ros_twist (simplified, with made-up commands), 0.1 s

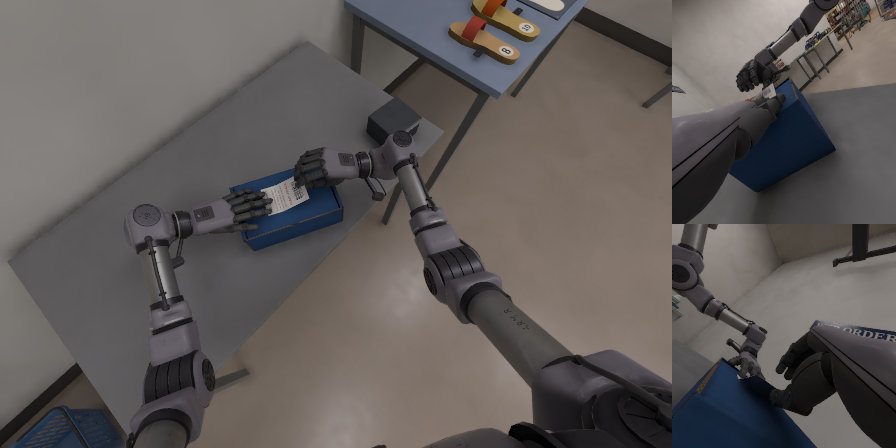R 571 -52 133, 15 86 -48, -1 49 87, 22, tips 15 26 124, 22 64 125, 5 63 125, -12 63 122, -32 64 109. L 548 132 40, 6 -37 -93, -11 92 -37, 31, tips 56 -104 74, 30 -144 95, 5 -156 99, -20 -146 95, -44 -123 84. Base. Camera 213 -18 758, 34 -11 -93, -31 -95 0

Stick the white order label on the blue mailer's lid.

right_twist: {linear: {x: 0.003, y: -0.052, z: 0.000}, angular: {x: 0.00, y: 0.00, z: 0.00}}
right_gripper: {position: 0.019}
right_thumb: {thumb_x: 0.000, thumb_y: 0.000, thumb_z: 0.000}
right_index: {index_x: 0.000, index_y: 0.000, index_z: 0.000}
right_middle: {middle_x: 0.000, middle_y: 0.000, middle_z: 0.000}
right_ring: {ring_x: 0.000, ring_y: 0.000, ring_z: 0.000}
right_little: {little_x: 0.000, little_y: 0.000, little_z: 0.000}
left_twist: {linear: {x: 0.000, y: 0.000, z: 0.000}, angular: {x: 0.00, y: 0.00, z: 0.00}}
left_gripper: {position: 0.016}
left_thumb: {thumb_x: 0.000, thumb_y: 0.000, thumb_z: 0.000}
left_index: {index_x: 0.000, index_y: 0.000, index_z: 0.000}
left_middle: {middle_x: 0.000, middle_y: 0.000, middle_z: 0.000}
left_ring: {ring_x: 0.000, ring_y: 0.000, ring_z: 0.000}
left_little: {little_x: 0.000, little_y: 0.000, little_z: 0.000}
cmd_vel: {linear: {x: 0.000, y: 0.000}, angular: {z: 0.00}}
